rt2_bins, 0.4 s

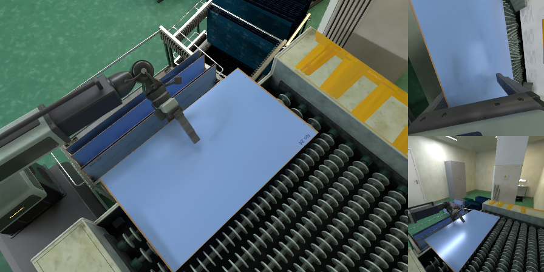R 322 678 834, 79 -1 -61, 61 -1 79, 110. Camera 663 463 1737, -31 26 -91, 68 73 -2

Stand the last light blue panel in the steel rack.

0 139 128 153 127 97 128 0
